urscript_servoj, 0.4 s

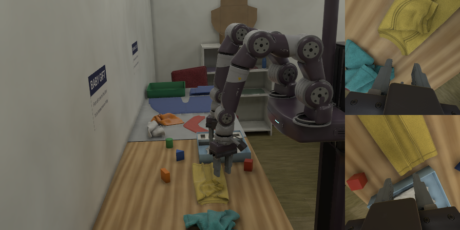R joints -14 24 39 106 -4 8 -51, 375 -110 133, 6 0 -100, 93 -35 5, 40. L joints 1 13 56 93 5 15 -65, 385 189 133, 5 -2 -100, -87 -50 -3, 40. Torso joints 753. Base. Camera 527 1400 734, 3 -96 -29, -100 -1 -5
servoj([-0.2507, 0.4155, 0.6728, 1.8463, -0.0719, 0.1470, -0.8872]) # right
rq_move(145) # right
servoj([0.0149, 0.2343, 0.9785, 1.6183, 0.0811, 0.2618, -1.1417]) # left
rq_move(146) # left
set_torso([0.753])
set_base([0.000, 0.000, 0.0000])

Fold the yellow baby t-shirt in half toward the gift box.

servoj([-0.2813, 0.4063, 0.6361, 1.8427, -0.0195, 0.2428, -0.8267]) # right
servoj([0.0747, 0.2581, 0.9230, 1.5871, 0.0007, 0.3718, -1.2078]) # left
set_base([0.000, 0.000, 0.0001])
